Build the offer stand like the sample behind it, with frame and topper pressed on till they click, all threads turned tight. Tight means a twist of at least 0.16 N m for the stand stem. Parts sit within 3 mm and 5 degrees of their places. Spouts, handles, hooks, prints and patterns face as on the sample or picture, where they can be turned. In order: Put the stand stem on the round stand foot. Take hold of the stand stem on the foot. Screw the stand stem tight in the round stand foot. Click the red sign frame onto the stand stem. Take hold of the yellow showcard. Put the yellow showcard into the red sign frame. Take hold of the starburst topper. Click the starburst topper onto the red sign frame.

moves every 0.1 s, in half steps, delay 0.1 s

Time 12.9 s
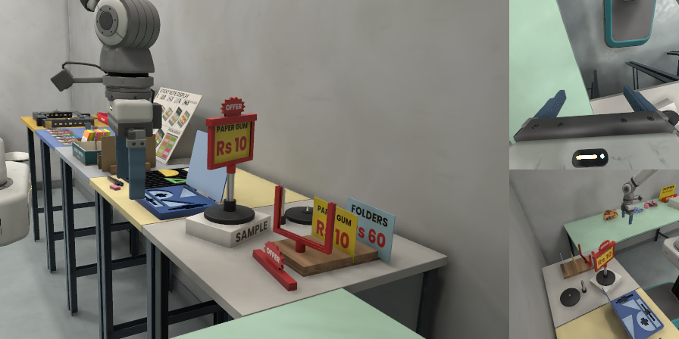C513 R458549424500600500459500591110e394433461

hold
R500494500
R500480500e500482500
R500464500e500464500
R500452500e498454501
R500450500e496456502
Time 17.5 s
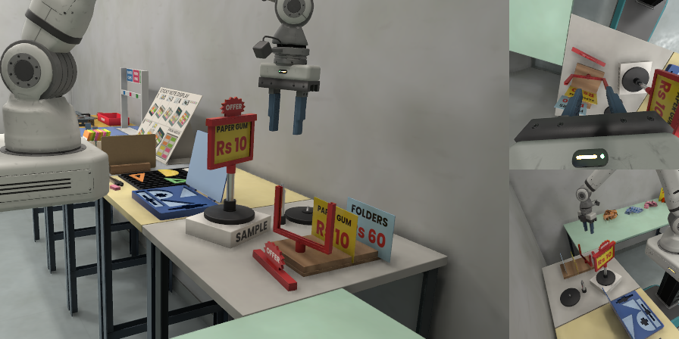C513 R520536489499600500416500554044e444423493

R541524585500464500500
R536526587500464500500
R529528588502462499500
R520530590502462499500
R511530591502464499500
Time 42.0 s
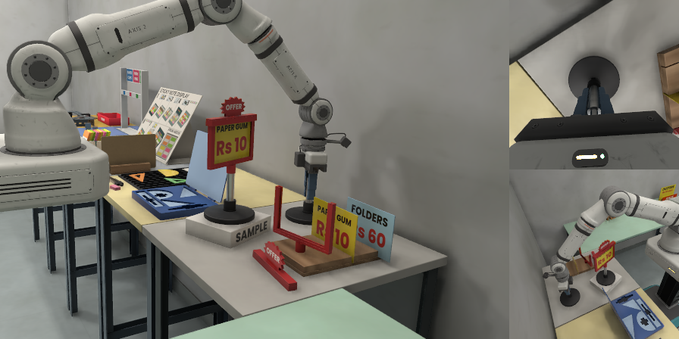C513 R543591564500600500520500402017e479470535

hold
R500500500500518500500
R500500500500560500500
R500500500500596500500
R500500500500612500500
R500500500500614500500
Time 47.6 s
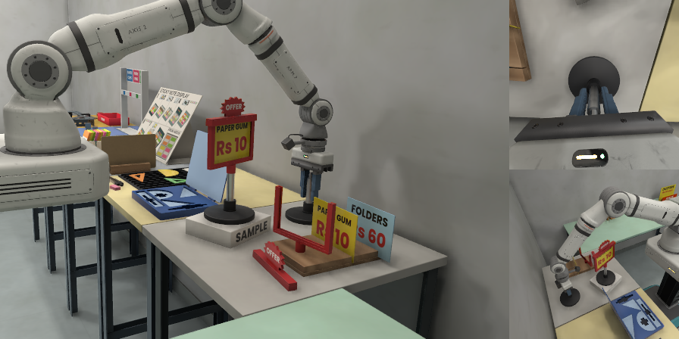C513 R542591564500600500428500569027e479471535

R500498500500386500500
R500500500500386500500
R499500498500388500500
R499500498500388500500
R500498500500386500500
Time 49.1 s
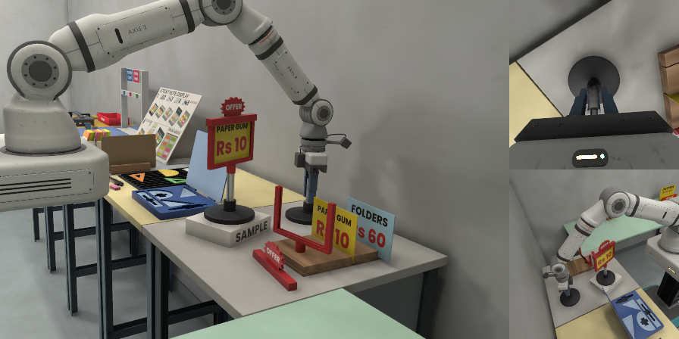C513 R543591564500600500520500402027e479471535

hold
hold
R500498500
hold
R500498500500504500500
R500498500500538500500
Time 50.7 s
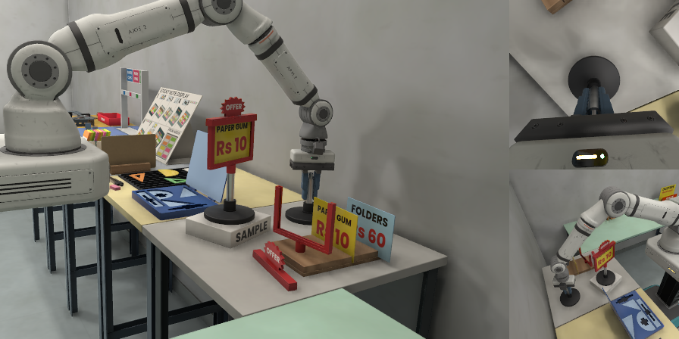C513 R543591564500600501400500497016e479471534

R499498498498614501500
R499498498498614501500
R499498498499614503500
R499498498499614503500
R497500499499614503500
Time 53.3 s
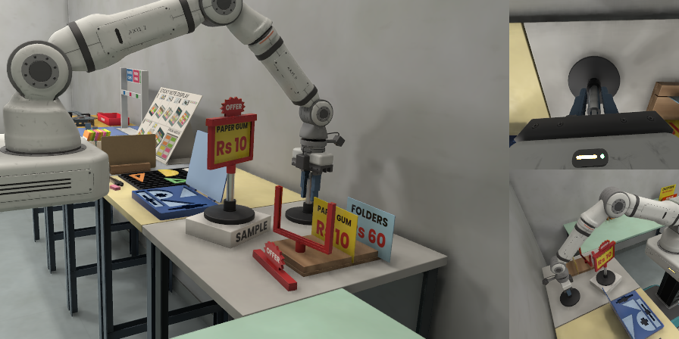C513 R543591564500600500560500420027e479471535

R500500500500440500500
R500500500500404500500
R500500500502388499500
R500500500502386499500
R499500498500386500500
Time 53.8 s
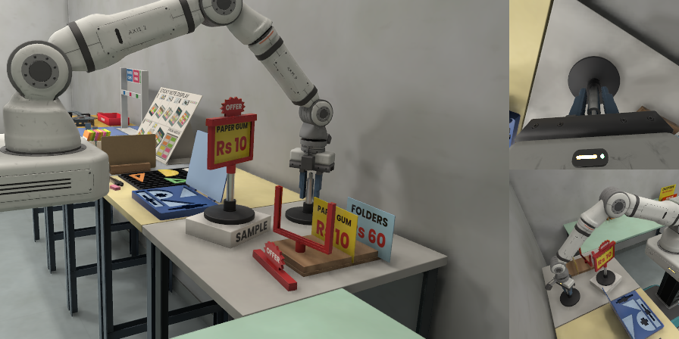C513 R543591564500600500595500468027e479471535

R497498499500386500500
R498498501501386502500
R500498500501388502500
R500500500500388500500
R500500500500386500500
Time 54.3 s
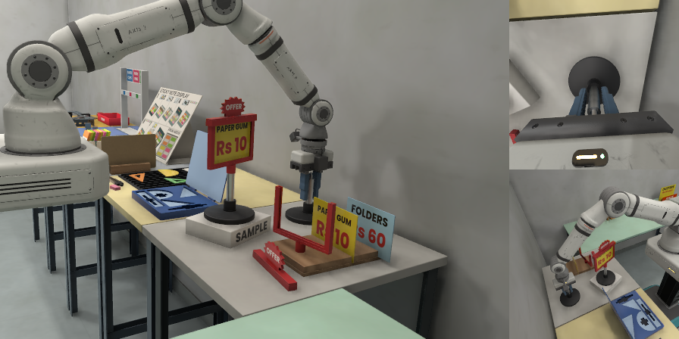C513 R542591564500600500576500566027e479471534

R500500500500386500500
R500500500500386500500
R499500498500386500500
R500500500500386500500
R500500500500386500500
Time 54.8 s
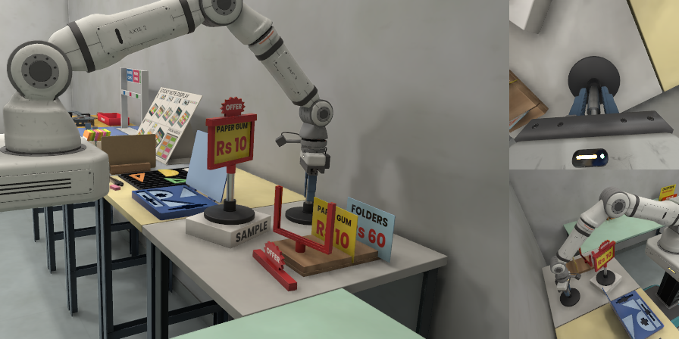C513 R542591564500600500481500598027e479471535

R500500500500386500500
R499498498501388502500
R499498498501388502500
R500500500500386500500
R500500500502386499500
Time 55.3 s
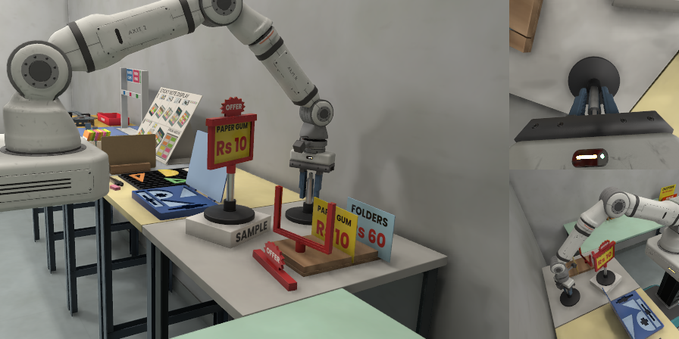C513 R542591563499600500406500534027e479471535

R498500501500386500500
R500498500500386500500
R500498500500386500500
R500500500500388500500
R500500500500388500500
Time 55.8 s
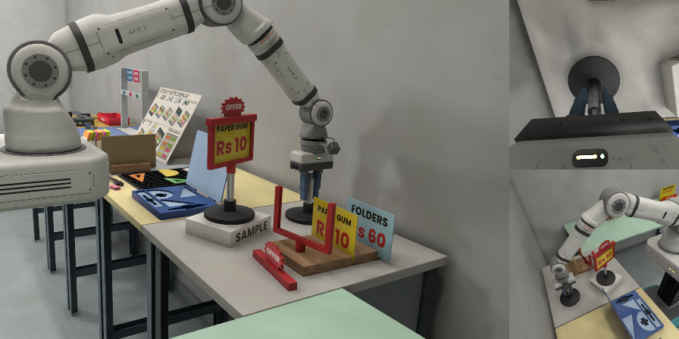C513 R543591564500600500423500436027e479471535

R500500500502386499500
R500498500503386501500
R499498498500404500500
R500500500500446500500
R498500501500482500500
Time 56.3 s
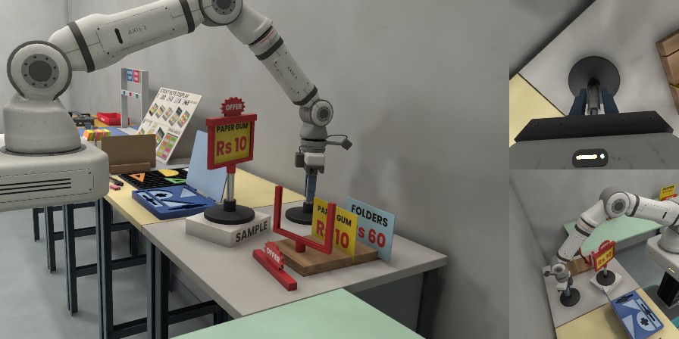C513 R543591564500600500512500401027e479471535

hold
R500500500500500500485
R500500500
hold
hold
hold
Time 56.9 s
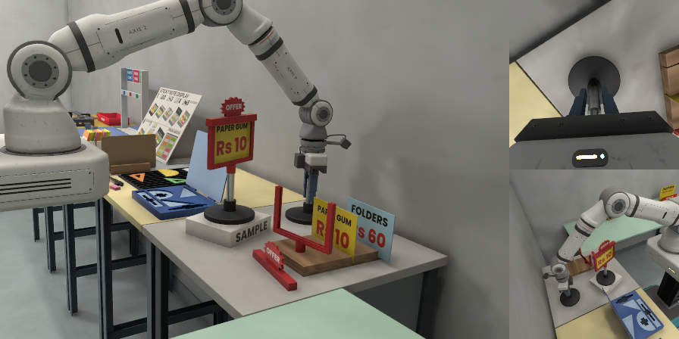C513 R543592564500600500520500402027e479471535

hold
hold
hold
R500498500500516500500
R500498500500554500494
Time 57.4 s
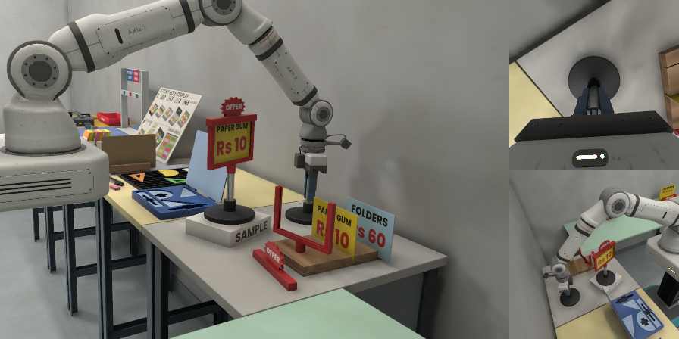C513 R542592564500600500520500402017e479471535

R500498500500586500500
R500498500500598500500
R500498500500598500500
R500498500498598501500
R500498500498600501500
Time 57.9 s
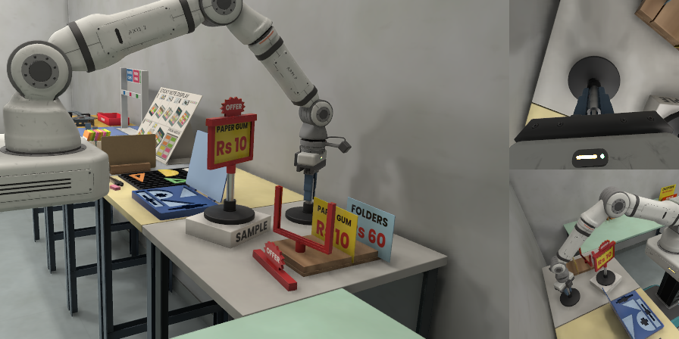C513 R542592564500600500451500413017e479471535

R500500500498600501500
R500500500498590501500
R500504500498568501500
R500506500498550501500
R500508500498542501500
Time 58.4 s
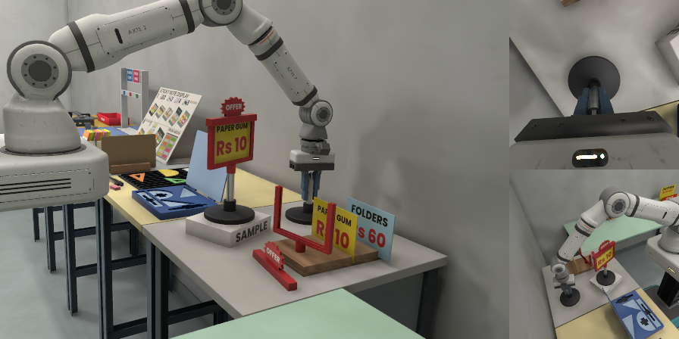C513 R543592564500600500403500475017e479471535

R500510500498540501500
R500510500498540501500
R500510500498538501500
R500510500498536501500
R500510500500530500500
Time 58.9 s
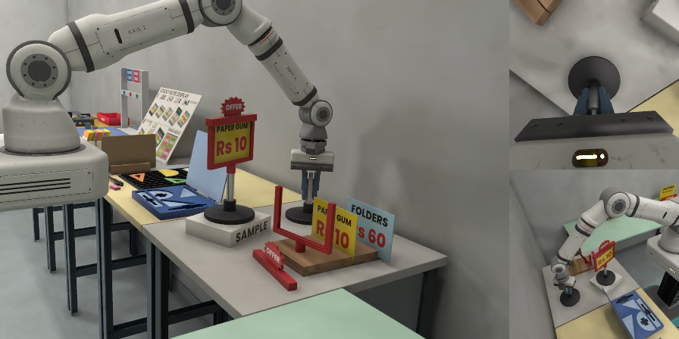C513 R543592564500600500401500510017e479471535

R499510498501520502500
R499510498501512502500
hold
hold
R497506499
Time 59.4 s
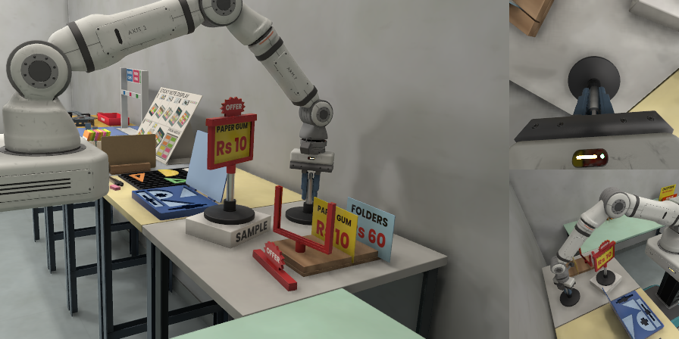C513 R543592564500600500403500524017e479471535

R497504499500504500511
hold
hold
hold
R500500500
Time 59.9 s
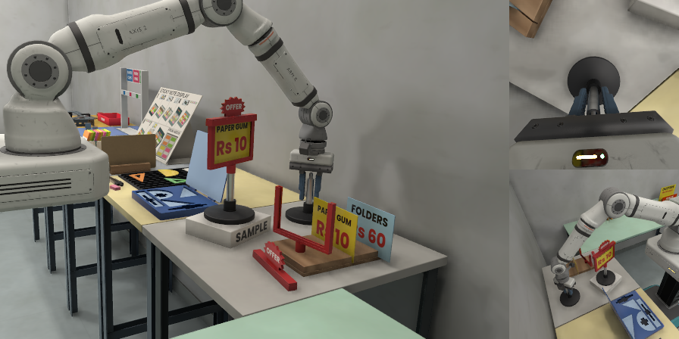C513 R542592564500600500403500525028e479471535

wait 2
R500486500
R500468500
R499440498
R499422498500500500506
R500414500
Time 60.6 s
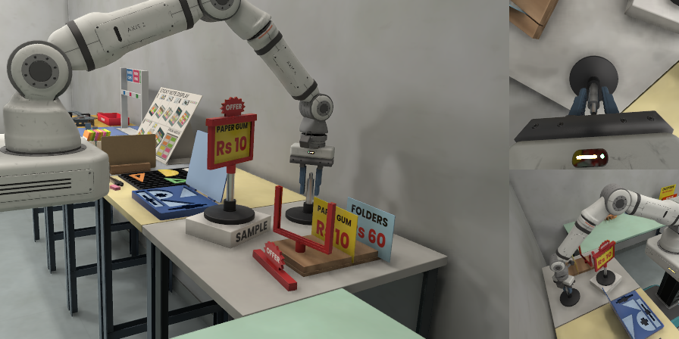C513 R542586564500600500403500525028e477467534

R497418497500502500500
R482426479500516500500
R466436458499534503500
R459448441499554503500
R460462433500568500500
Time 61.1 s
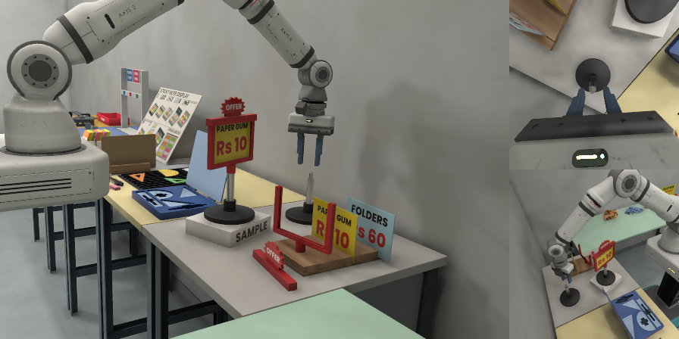C513 R539565559500600500407500537034e470452529

R465472426500576500500
R470474421500578500500
R477478418498578501500
R483480416498576501500
R488484413500576500500
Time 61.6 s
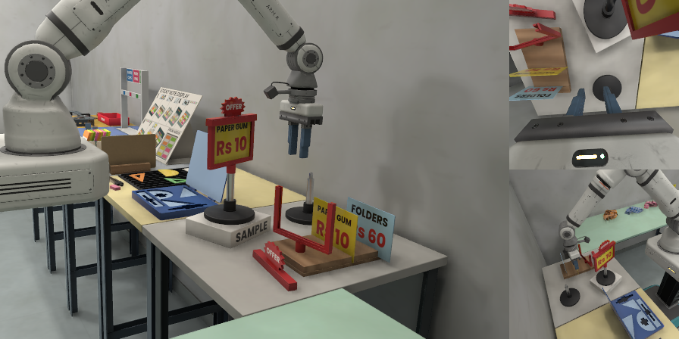C513 R530557539500600500451500587034e462439518

R493484414500578500500
R497486414500578500500
R500488415498576501500
R504490413498576501500
R505492413500576500500
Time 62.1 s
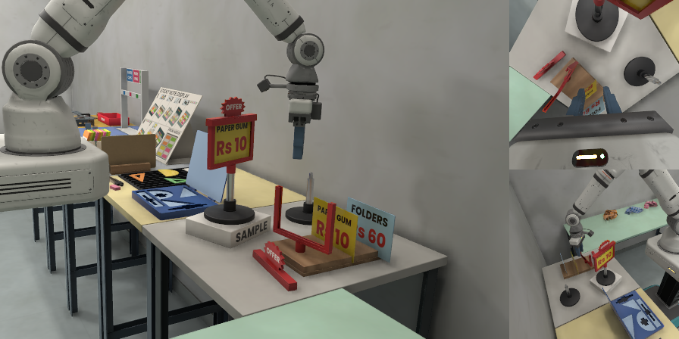C513 R529553517500600500520500598034e459434506

R507494412500572500500
R509500415500564500500
R507510431498542501500
R504520450498520501500
R501524473500508500500
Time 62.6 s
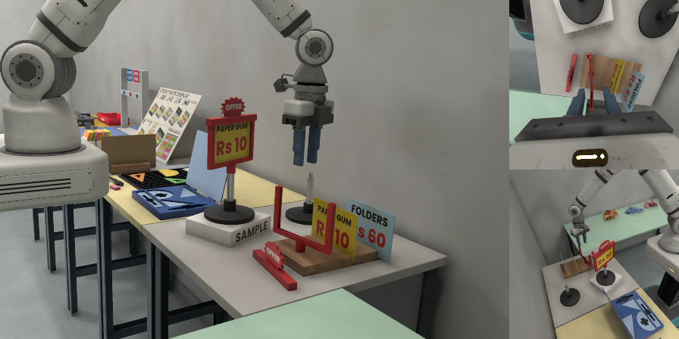C513 R531553495500600500571500570034e460434495

R500522491
R500512500
hold
R498500501
hold
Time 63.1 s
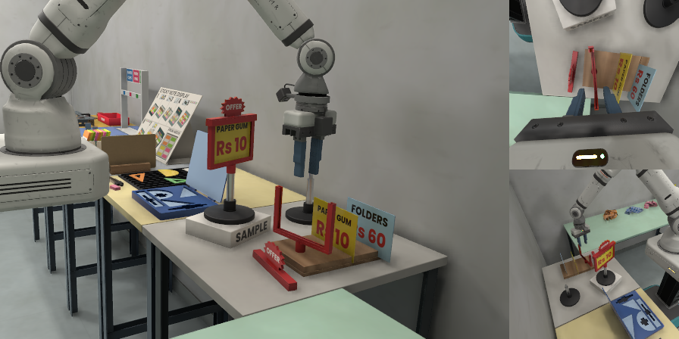C513 R531557491500600500574500568034e462436494

R500500500
hold
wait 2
R500514500
R500530500
R501552502
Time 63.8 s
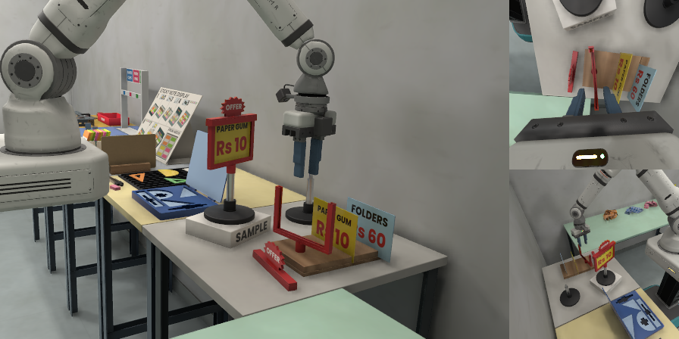C513 R531558491500600500573500568034e463437494

R501568502
R501578502500502500500
R501578502
R500576500
R500574500
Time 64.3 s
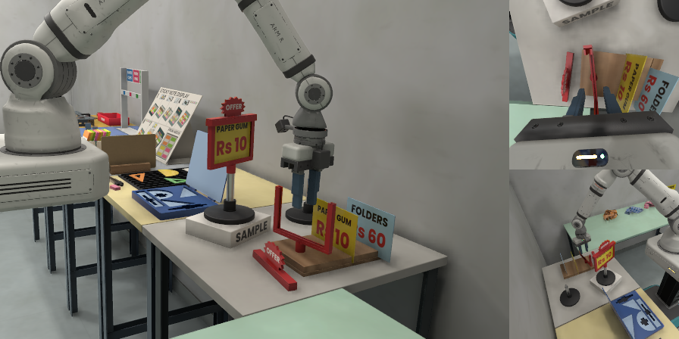C513 R531576492500600500574500567034e472446494

R500564500
R500552500
R500534500
R500520500
R500510500
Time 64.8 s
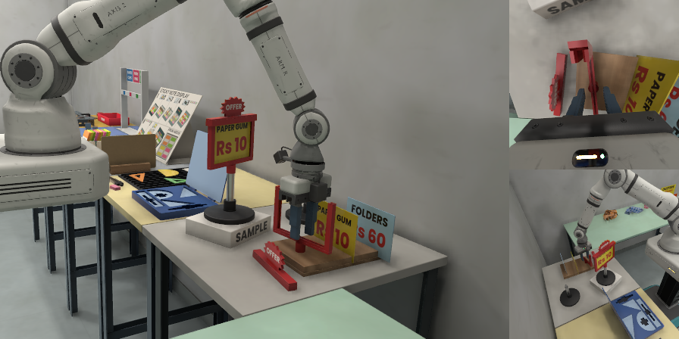C513 R531592492500600500574500567034e479456493

hold
hold
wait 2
R497500499
R496502500500500500496
R496502500
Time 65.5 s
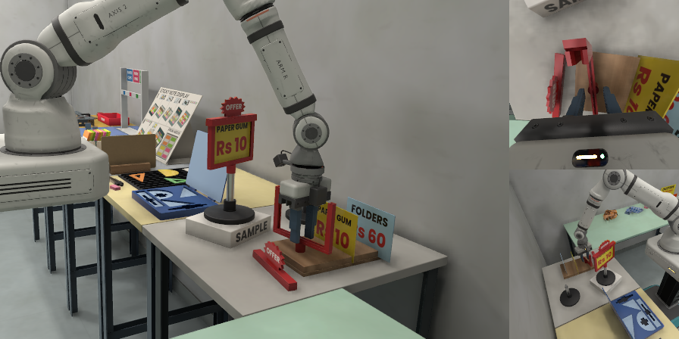C513 R531593492500600500574500567034e480457493

R498500501500500500496
R500500500500500500496
hold
R500500500500500500496
hold
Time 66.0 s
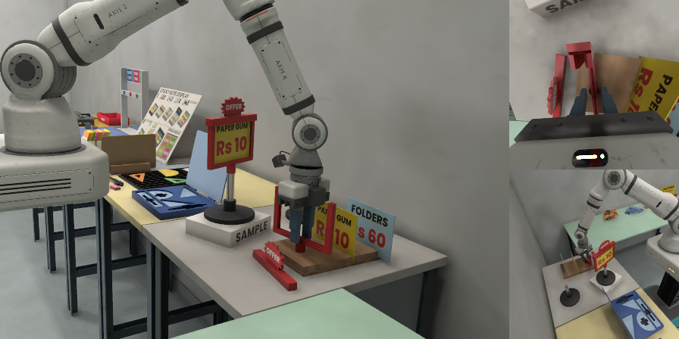C513 R531593492500600500574500567026e480457493

R500500500500500500496
hold
R500500500500500500496
hold
R500498500500500500496
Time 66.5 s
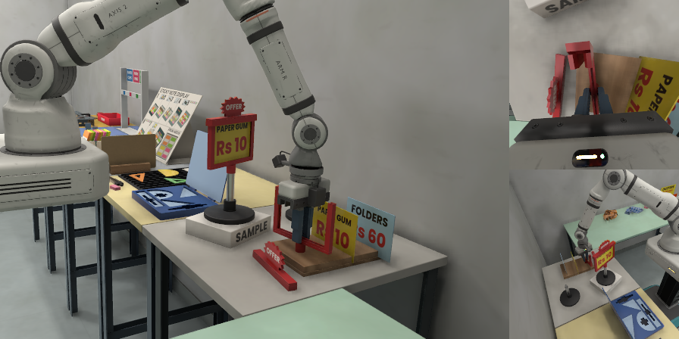C513 R531593492500600500574500567014e480457493

hold
R499498498500500500497
hold
R500500500
R500498500
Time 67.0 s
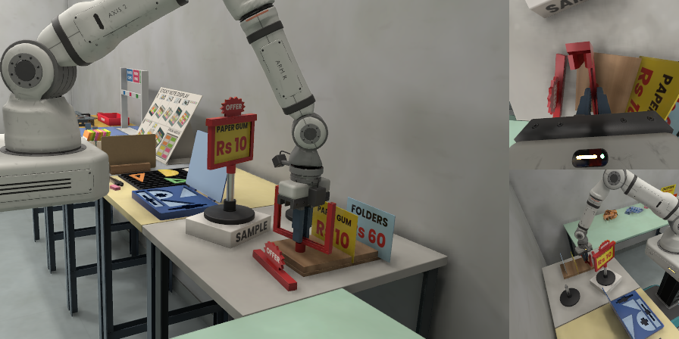C513 R531593492500600500574500567010e479457493

R500486500
R498470501
R496450506500502500500
R492438517500508500500
R484432544500524500500
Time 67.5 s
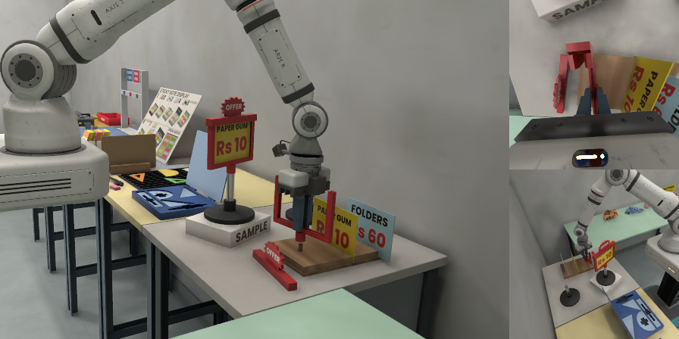C513 R530586493500600500575500566010e477453494

R477434573498542501500
R483442595498554501500
R491452604500560500500
R503462606500564500500
R512466608500564500500
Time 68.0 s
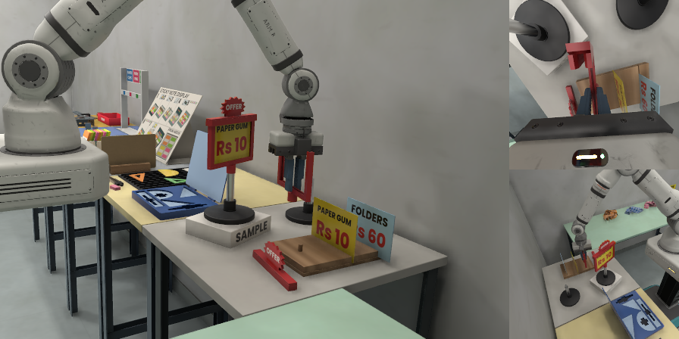C513 R527570514500600500596500529010e467441505

R521470609500564500500
R529472607500564500500
R535476605502564499500
R541478604502562499500
R542484602500558500500
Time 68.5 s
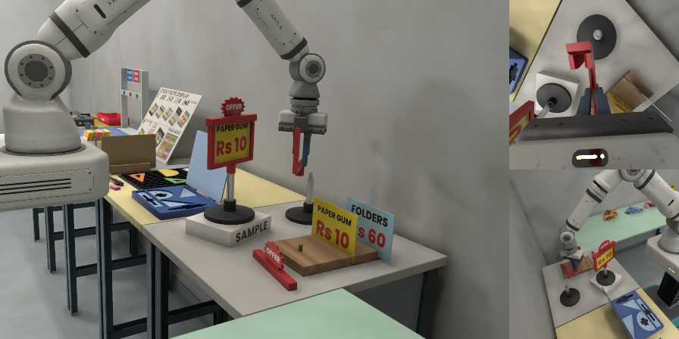C513 R534563543500600500596500471010e466443519

R542490595500552500500
R534502577502536499500
R524512555502518499500
R515518529
R505520511500502500500
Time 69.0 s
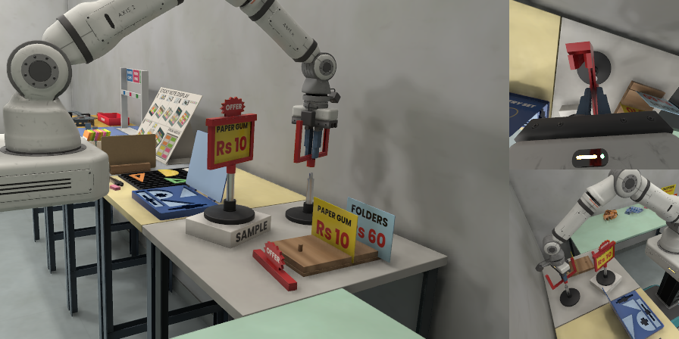C513 R542563563500600500581500441010e470454530

R500514500
hold
hold
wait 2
R502502499
R502504499
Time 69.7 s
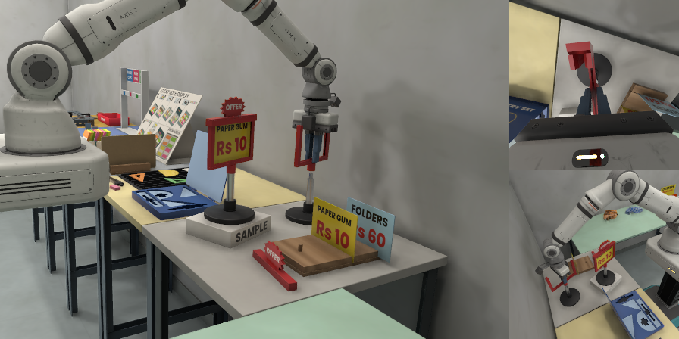C513 R543566564500600500581500441010e472456531

R500508500
R500510500
R500510500
R500510500
hold
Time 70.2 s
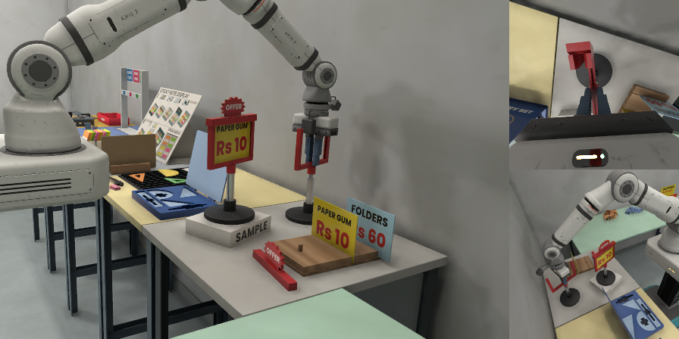C513 R543568564500600500581500441010e473457532

hold
hold
R500508500
R500516500
R499518498
R499514498
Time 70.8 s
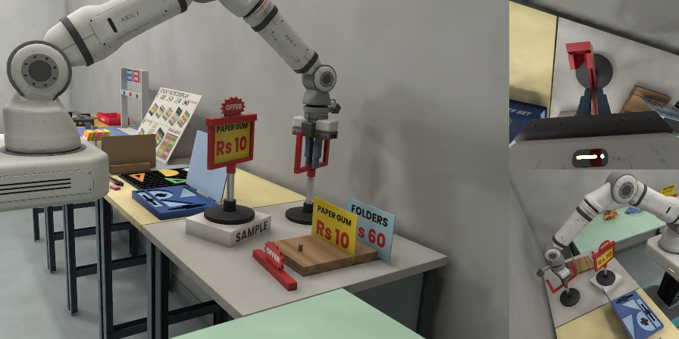C513 R543570564500600500581500441010e473459532

R499516498
R499520498
R499520498498500501500
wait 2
R499526498
R499532498
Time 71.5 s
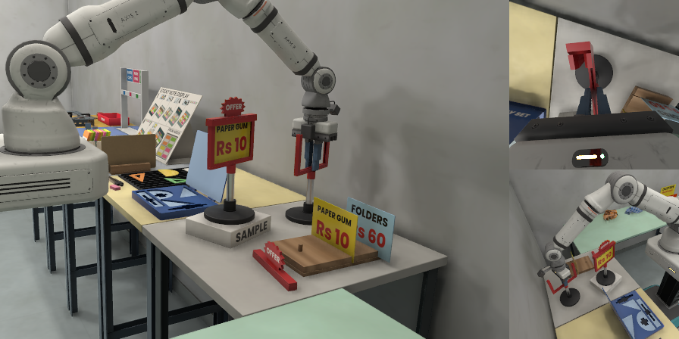C513 R543571564501600501581500441010e474459532

R499538498
R499544498
hold
hold
hold
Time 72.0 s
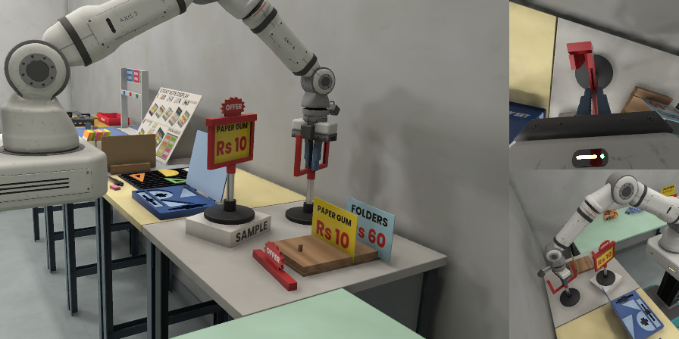C513 R543571564501600501581500441010e474460532

R499522498499500503495
R499504498499500503510
R499500498498500501507
hold
hold
hold
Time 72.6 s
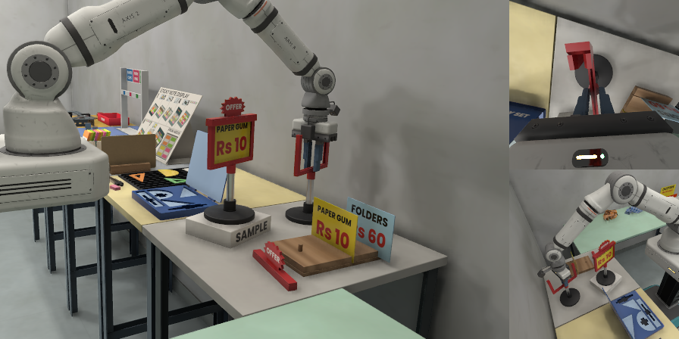C513 R543571564501600500581500441017e473459532

hold
R500486500
R502472499500500500509
R509460490500496500500
R520458476501490502500
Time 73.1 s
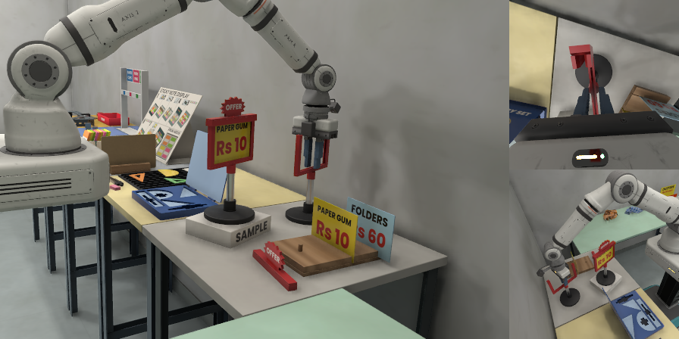C513 R543569564500600500581500441017e473457532

R537462449500472500500
R545470424500454500500
R540478406500444500500
R528484398500438500500
R513490394500436500500
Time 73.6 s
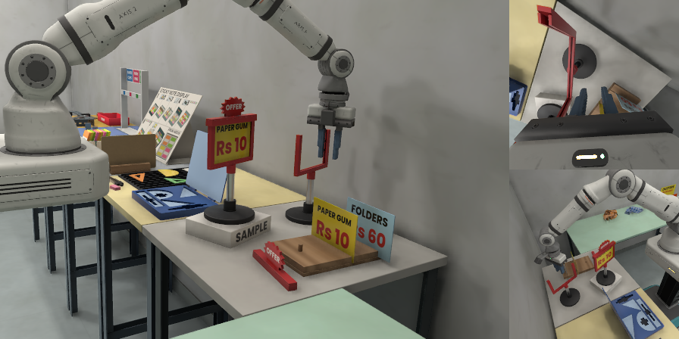C513 R552560549500600500595500467026e475455523

R503494392500436500500
R494496391500436500500
R487498395500438500500
R482504399500442500500
R481510406500448500500
